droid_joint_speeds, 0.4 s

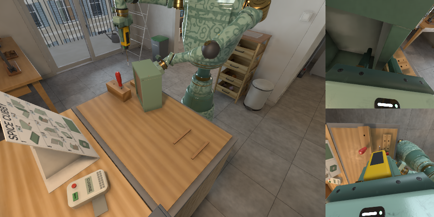R joints 100 56 -89 97 133 -120 -16, 477 -325 374, 2 -3 -100, -99 -13 -2, 42. L joints 63 -15 -117 71 13 -73 -54, 447 -210 143, 79 -43 -43, -48 -88 0, 44. Torso joints 441. Base. Camera 1082 458 704, -56 -46 -68, -63 77 -1

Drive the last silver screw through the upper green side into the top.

[0.32, -0.67, -0.07, -0.80, 0.29, -0.30, 0.18, 0.71, -0.02, -0.02, 0.02, -0.07, -0.03, 0.05, -0.04, 0.91, 0.000, 0.000, 0.000, 0.000]
